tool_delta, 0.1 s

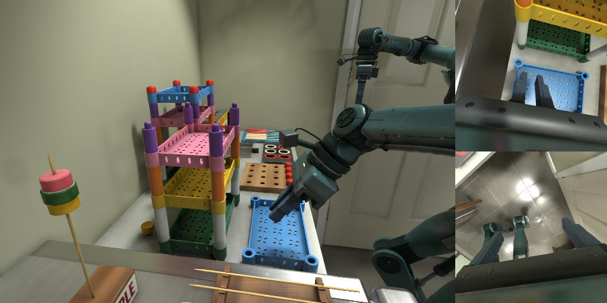R 497 146 912, 0 100 0, 48 0 88, 110. L 90 274 385, -57 82 11, 20 0 98, 16. Base. Camera 379, -1 36 93, 100 2 0

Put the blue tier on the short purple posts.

R500500500 L471477520501500498500 B500500500
